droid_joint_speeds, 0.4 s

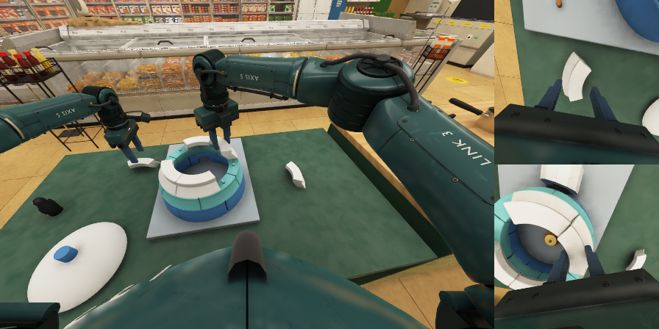R joints 100 -7 -99 55 -76 87 21, 516 80 161, 1 0 -100, 64 -77 0, 32. L joints 90 49 -100 62 -85 82 -72, 562 406 72, -1 0 -100, -99 -11 1, 54. Torso joints 372. Base. Head 0 46. Camera 110 0 481, 70 0 -72, 0 -100 0

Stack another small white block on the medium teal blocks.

[-0.04, 0.00, -0.02, 0.01, -0.02, -0.04, 0.01, 1.00, -0.14, -0.03, -0.01, -0.07, -0.01, -0.14, 0.00, 0.51, 0.000, 0.000, 0.000, 0.000, 0.00, 0.00]
